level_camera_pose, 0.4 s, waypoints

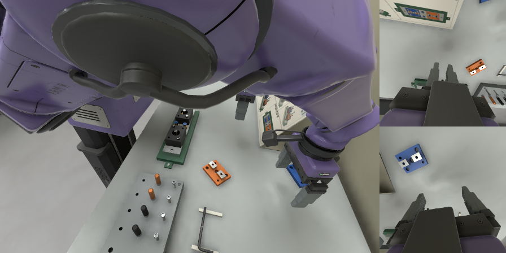R 241 387 221, -1 100 -1, -2 -1 -100, 92. L 159 348 438, 0 100 0, -27 0 -96, 21. Base. Camera 471, 0 68 73, 100 0 0
R560597305499600499498499400092 L540587359500600500473500404021 B500500500

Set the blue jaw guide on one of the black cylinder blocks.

R583605323500600500517500401092 L540587360500600500473500404021
